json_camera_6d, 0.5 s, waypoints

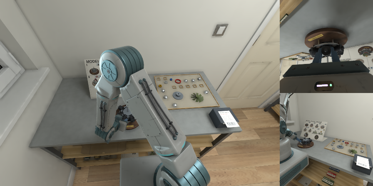R -104 168 788, 25 -2 97, -93 -28 23, 28. Base. Head -5 48. Camera 768, 0 -67 -74
{"arm": {"position": [-0.104, 0.168, 0.788], "rotation": [-0.269, 0.959, 0.089, -0.930, -0.283, 0.235], "gripper": 0.028}, "base": [0.000, 0.000, 0.000], "head": [-0.086, 0.837]}

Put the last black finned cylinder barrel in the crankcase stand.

{"arm": {"position": [-0.104, 0.175, 0.797], "rotation": [-0.275, 0.958, 0.087, -0.930, -0.288, 0.229], "gripper": 0.000}, "base": [0.000, 0.000, 0.000], "head": [-0.085, 0.837]}
